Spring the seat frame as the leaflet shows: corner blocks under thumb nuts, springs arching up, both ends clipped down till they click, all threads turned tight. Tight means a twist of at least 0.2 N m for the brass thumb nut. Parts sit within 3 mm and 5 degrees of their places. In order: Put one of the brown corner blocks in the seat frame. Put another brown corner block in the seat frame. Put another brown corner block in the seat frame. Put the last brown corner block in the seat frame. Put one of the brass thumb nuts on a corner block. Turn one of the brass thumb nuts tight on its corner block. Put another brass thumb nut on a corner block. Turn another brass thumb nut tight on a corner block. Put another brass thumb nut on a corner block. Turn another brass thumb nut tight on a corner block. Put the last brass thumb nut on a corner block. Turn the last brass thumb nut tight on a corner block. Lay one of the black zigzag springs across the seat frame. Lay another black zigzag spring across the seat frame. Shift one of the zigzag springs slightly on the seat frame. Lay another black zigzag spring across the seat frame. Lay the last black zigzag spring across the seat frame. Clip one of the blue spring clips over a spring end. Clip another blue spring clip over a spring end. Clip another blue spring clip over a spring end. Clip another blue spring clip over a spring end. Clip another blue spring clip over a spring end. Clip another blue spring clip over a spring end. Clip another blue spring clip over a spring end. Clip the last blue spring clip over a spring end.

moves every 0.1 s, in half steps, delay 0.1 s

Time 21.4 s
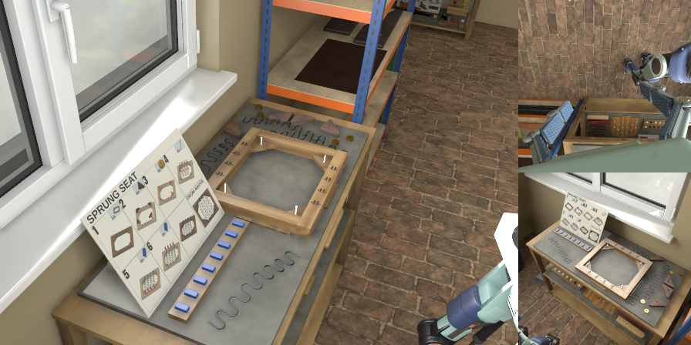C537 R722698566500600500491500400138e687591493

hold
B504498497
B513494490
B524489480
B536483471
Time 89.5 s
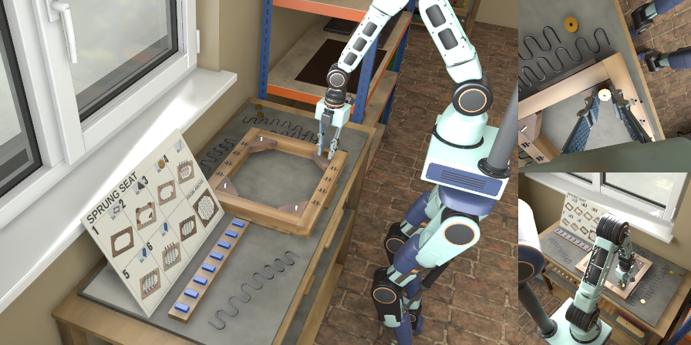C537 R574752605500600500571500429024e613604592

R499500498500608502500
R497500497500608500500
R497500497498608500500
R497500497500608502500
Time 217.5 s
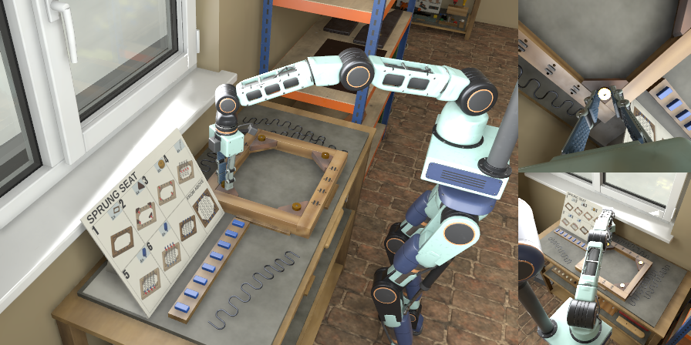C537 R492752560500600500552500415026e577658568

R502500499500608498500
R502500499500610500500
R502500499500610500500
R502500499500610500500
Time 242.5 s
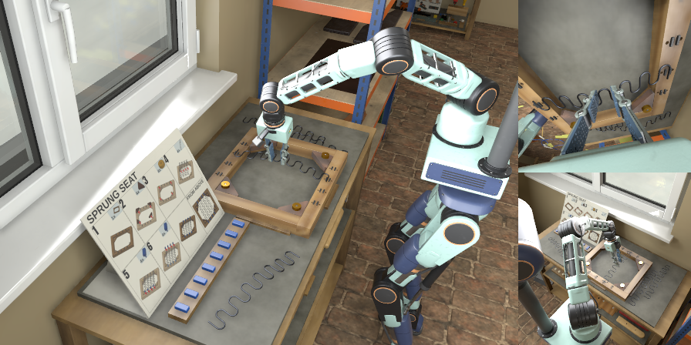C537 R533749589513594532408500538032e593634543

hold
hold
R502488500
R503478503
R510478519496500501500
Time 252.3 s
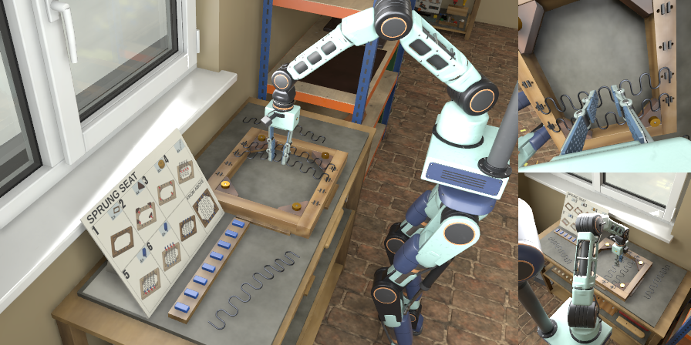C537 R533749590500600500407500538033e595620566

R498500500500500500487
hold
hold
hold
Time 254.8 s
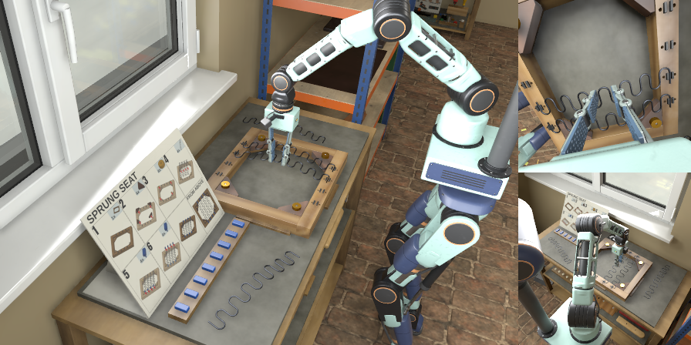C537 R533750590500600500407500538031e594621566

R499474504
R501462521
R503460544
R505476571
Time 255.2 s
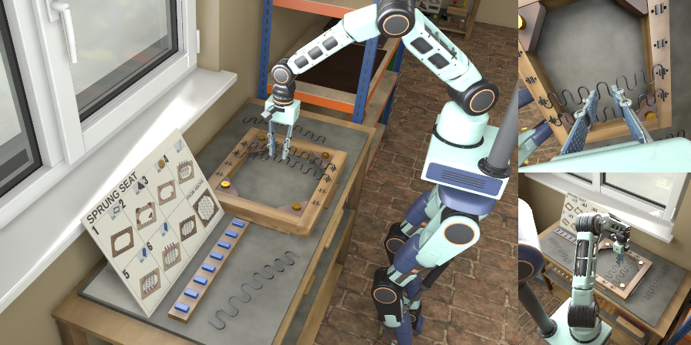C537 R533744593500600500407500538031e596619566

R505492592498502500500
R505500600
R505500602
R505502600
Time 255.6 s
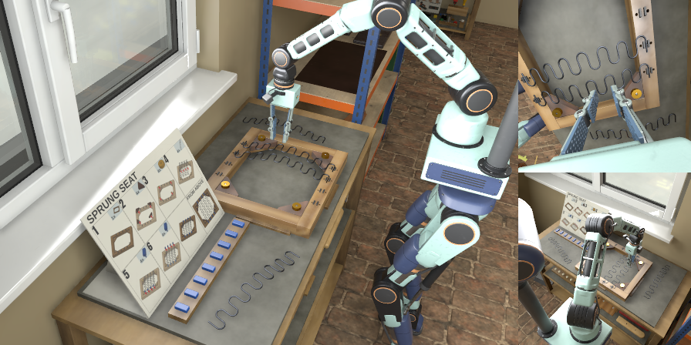C537 R535742613501600499408501539031e596618576

R504502604
R504502604
R505502600501500502500
R508510599
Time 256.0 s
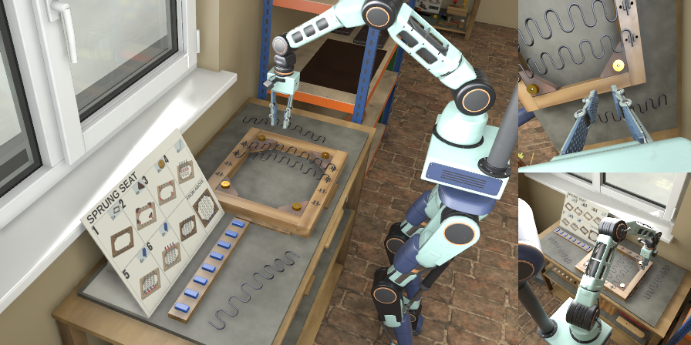C537 R535742636501600499408501539031e593623589

R510520599
R511532587
R513540569
R511538546
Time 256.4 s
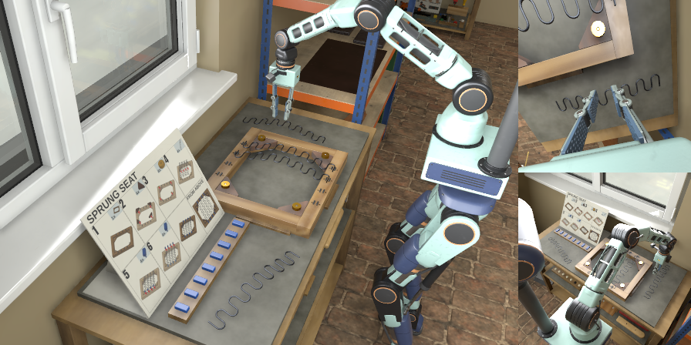C537 R538749658500600499408501539031e591632605

R506526524
R502512507
hold
hold
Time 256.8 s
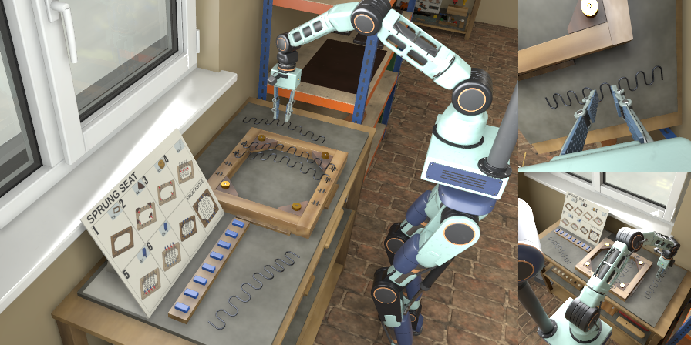C537 R539752661500600499408500539031e591635608

hold
R500508502
R497518503
R497526503
R498526501
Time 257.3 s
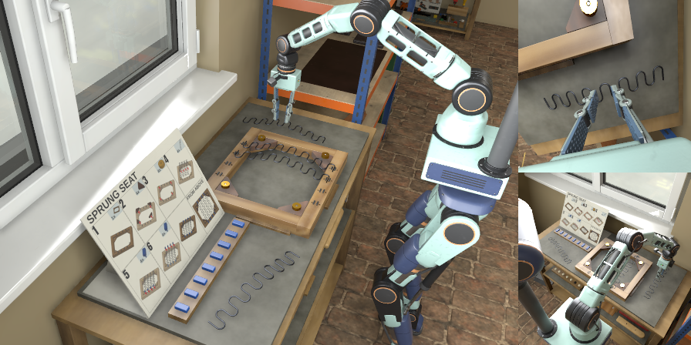C537 R539755661500600500408500539031e590637608

R498520501
R500516500
R500510500
hold
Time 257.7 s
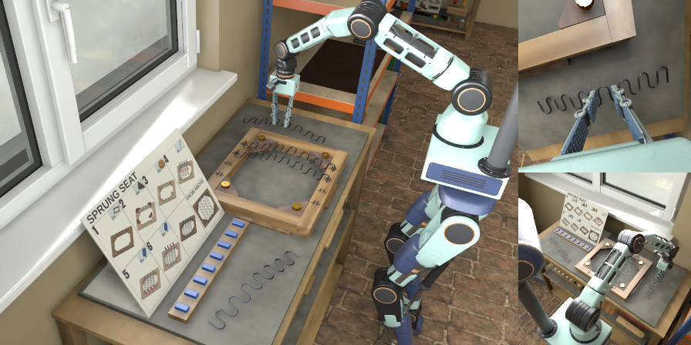C537 R539759661500600500408500539031e589639609

hold
R500500500500498498488
hold
R500500500500500500500
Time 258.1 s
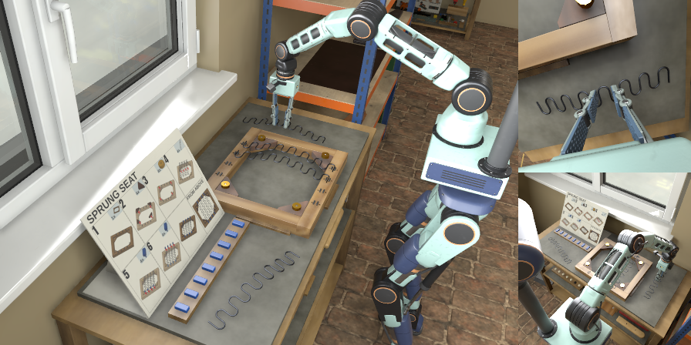C537 R539759661500600500408500538031e589640609

R500500500
hold
R500500500500500500492
hold
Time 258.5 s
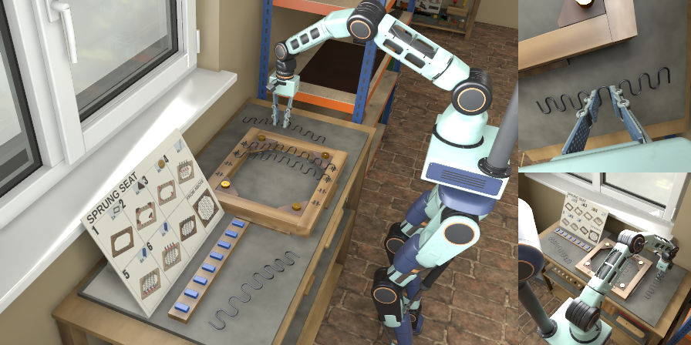C537 R539759661500600500408500538026e589640609

hold
R499486498
R498468493
R494440482
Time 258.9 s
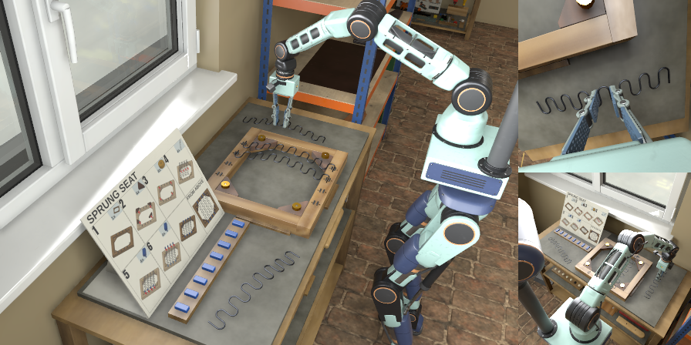C537 R538757661500600500408500538025e590638608

R490422466
R486424441
R484440416
R484464401
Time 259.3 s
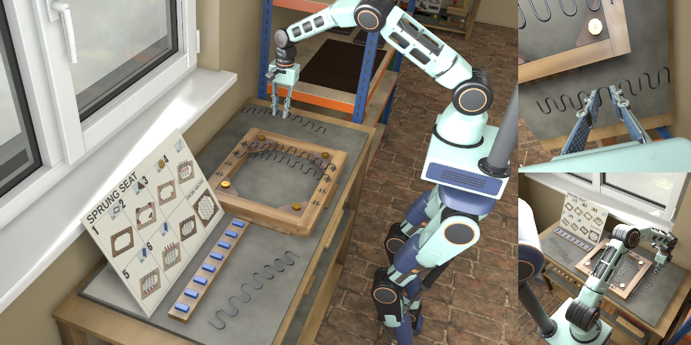C537 R536744654500600500408500538025e592629602

R485484395
R487496389
R489498390
R488498392
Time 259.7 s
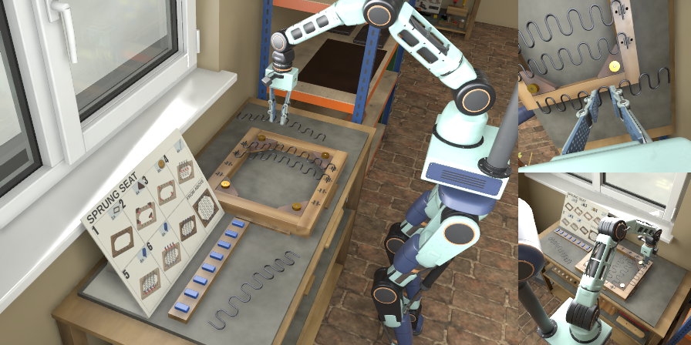C537 R533739631500600500408500538025e594621588

R488500392
R486500391e506494437
R487502389
R487502387
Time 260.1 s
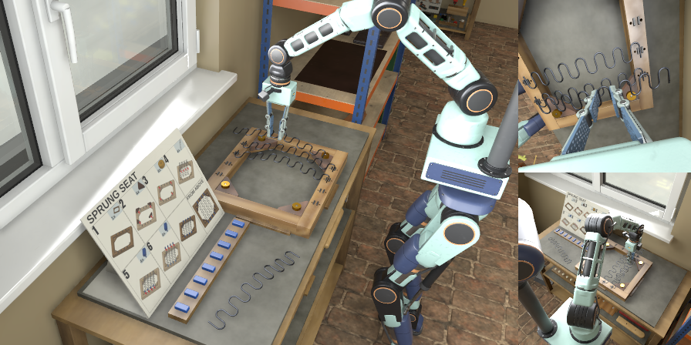C537 R530739604500600500408500538025e596618571

R489504390
R490516401
R491528415
R493532445
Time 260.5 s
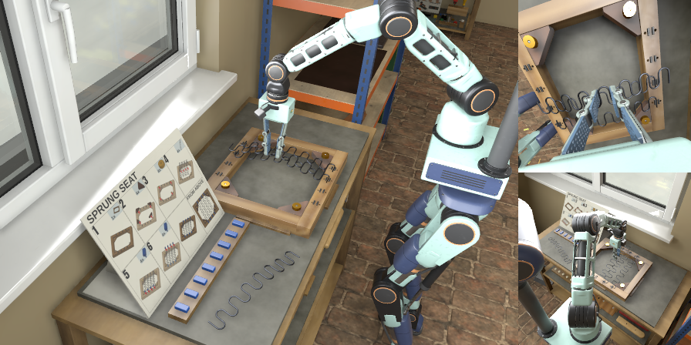C537 R528740583500600500408500538025e597619562

R495528478
R499518496
hold
hold
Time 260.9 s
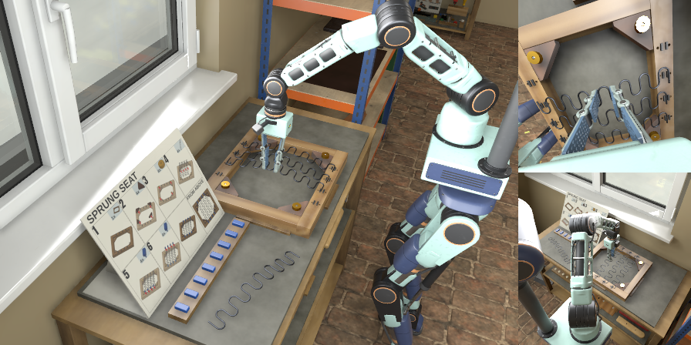C537 R527746575500600500408500538025e595622558

hold
hold
R500504502
R500508502
R500512500
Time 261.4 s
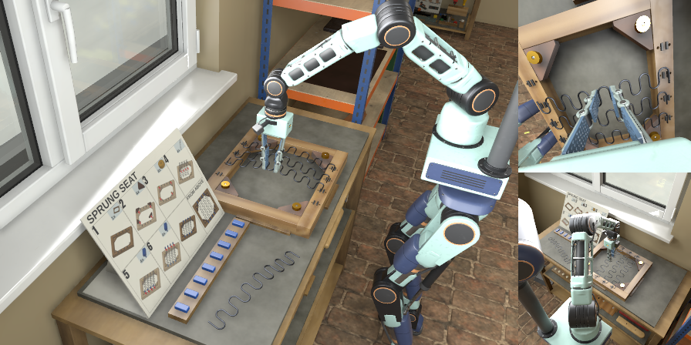C537 R527747575500600500408500538025e595623558

R500512500
R500510500
R500508500
hold
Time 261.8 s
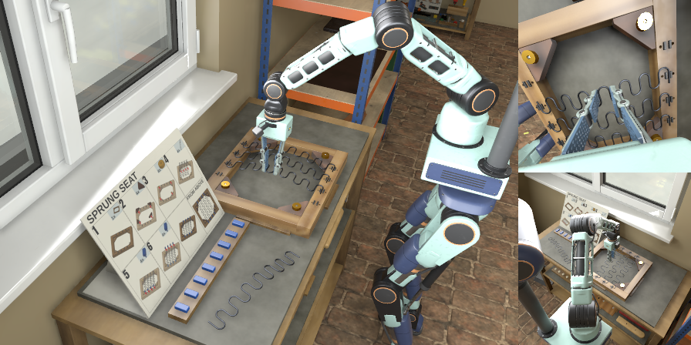C537 R527749576500600500408500538025e594624559

R500500500
hold
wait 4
R500500500500500500510
R500500500500500500507
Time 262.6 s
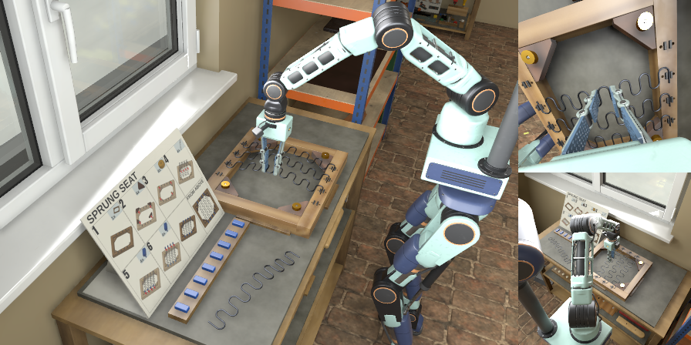C537 R527749576500600500408500538025e594624559

hold
hold
hold
hold
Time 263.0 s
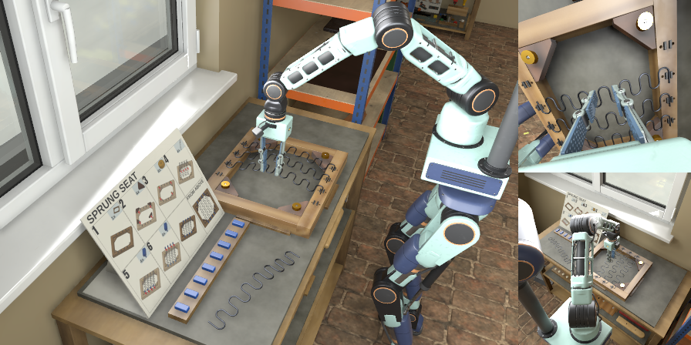C537 R527749576500600500408500538036e594624559

hold
hold
R500490500
R500476498500498500500
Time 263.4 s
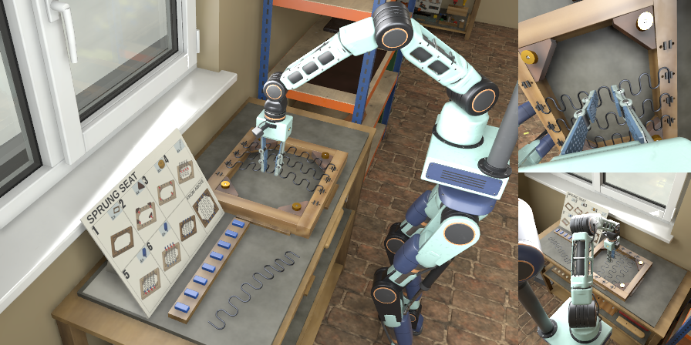C537 R527749576500600500408500538033e594624559

R507458489500488500500
R516448479500476500500
R528458462500454500500
R538478448500436500500
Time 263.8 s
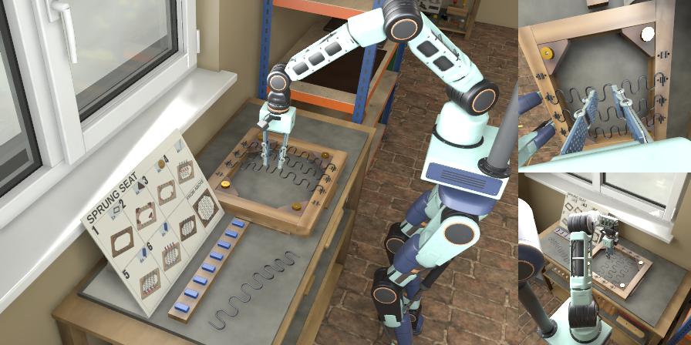C537 R531739571500600500402500519033e600616558

R537498445500436500500
R530510454500446500500
R520516470500464498500
R510518486500484498500
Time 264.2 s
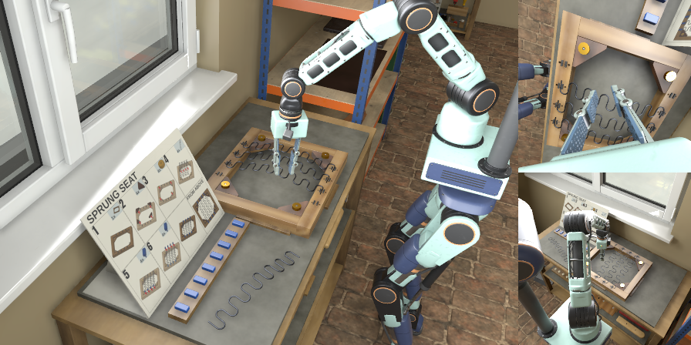C537 R537740561500600500402500479033e604612557

R503512497
hold
R500500500500500500500
hold
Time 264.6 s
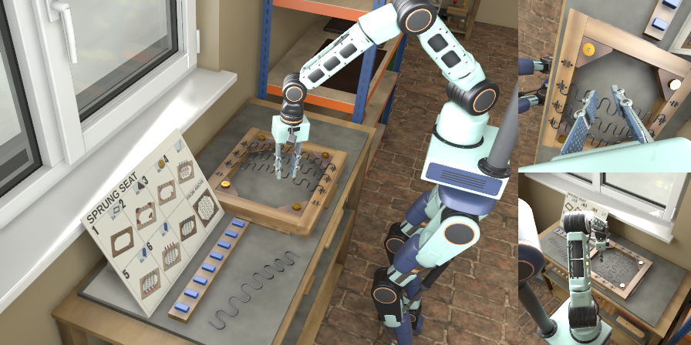C537 R538742560500600500403500476033e604613557

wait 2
B500501500
B500503500
B500507500
B500511500
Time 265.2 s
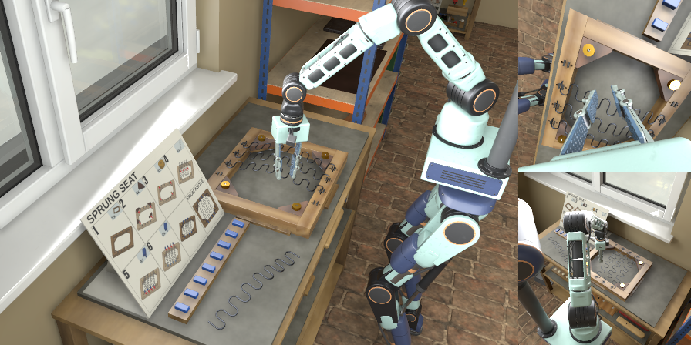C537 R538742560500600500403500476033e603613556

B500515500
B500519500
B500522499
B500524499
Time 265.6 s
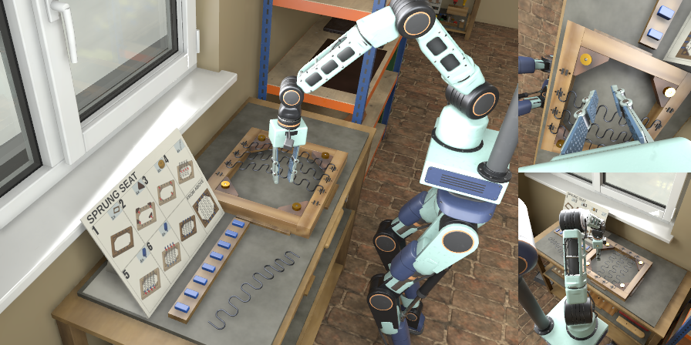C537 R535742553500600500403500476033e600613548

B500527500
B500530500
B500533499
B500534499
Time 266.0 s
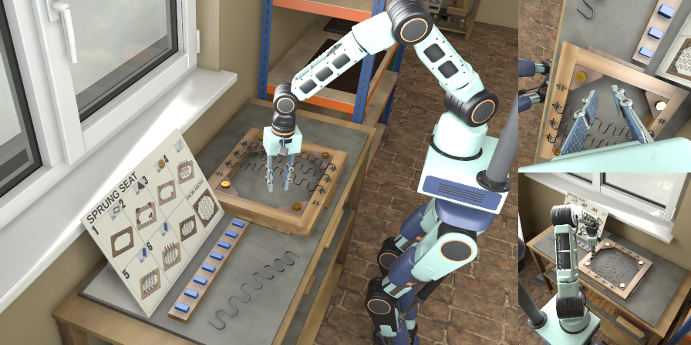C537 R531742543500600500403500476033e597613540

B500535500
B500536500
B500538499
B500538499
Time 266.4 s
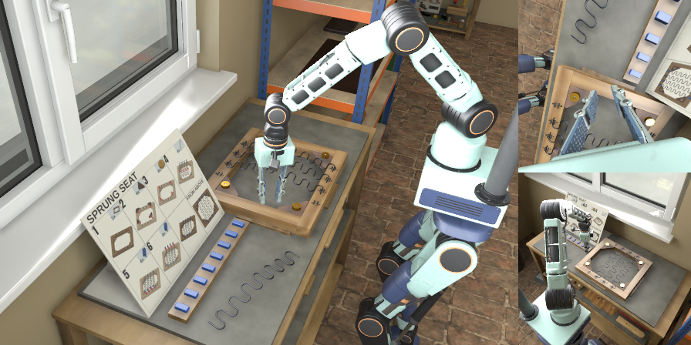C537 R525742529500600500403500477033e591613525

B500538500
B500538500
B500537499
B500535499
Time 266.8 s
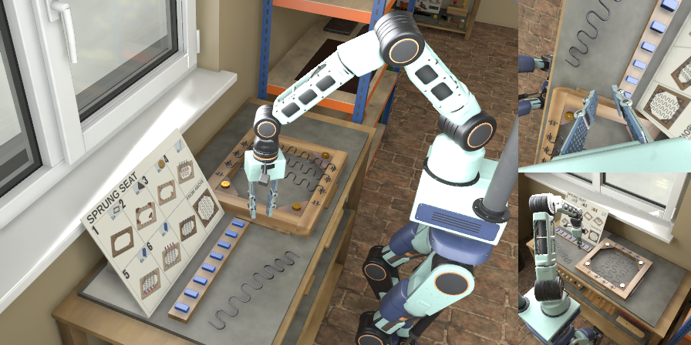C537 R518742514500600500403500477033e584613510

B500534500
B500532500
B500530499
B500527499
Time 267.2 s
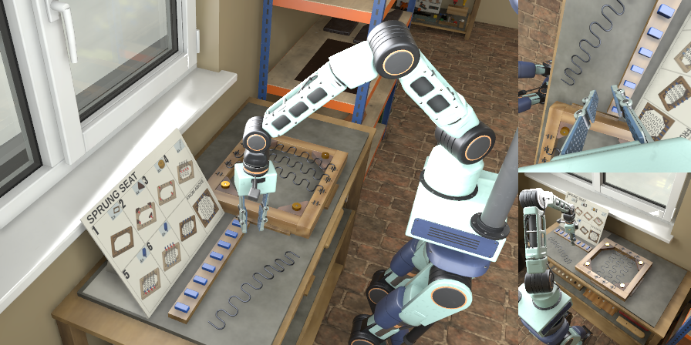C537 R512742500500600500403500477033e578613496

B500524500
B501522500
B501519500
B500515500
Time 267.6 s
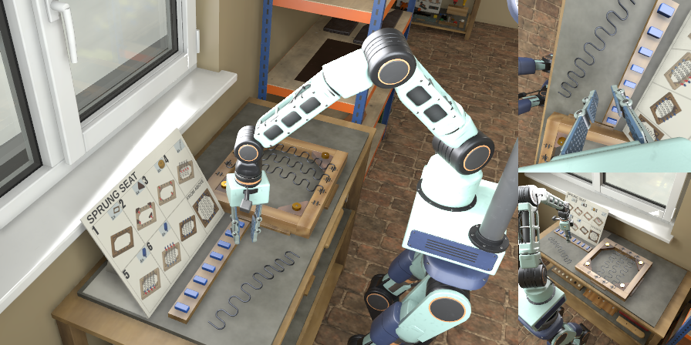C537 R508742490500600500403500477033e574613486

B499511500
B500507500
B500504500
hold
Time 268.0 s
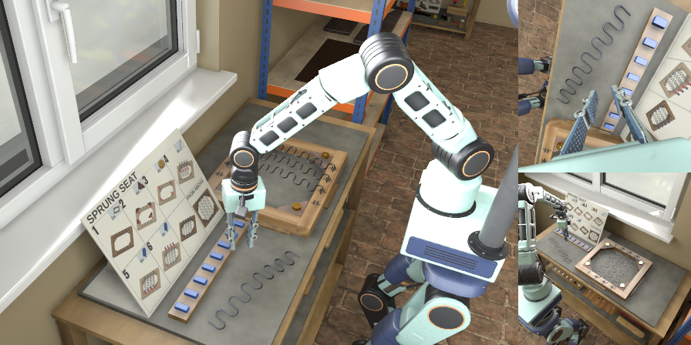C537 R506742485500600500403500477033e572613481

hold
hold
R500500500
hold
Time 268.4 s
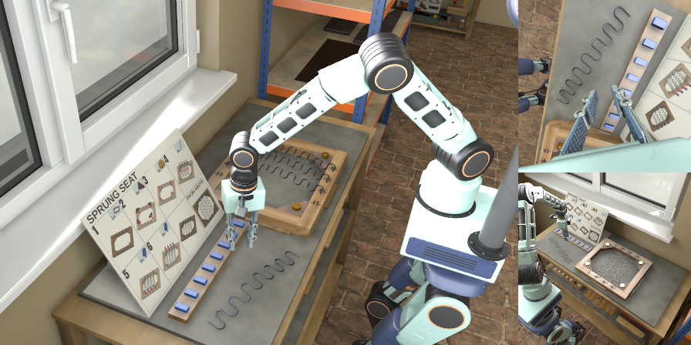C537 R506742485500600500403500477033e572613481

hold
R504500491500490500500
R509500482500480500500
R515500473500472500500
R519502468500468500500
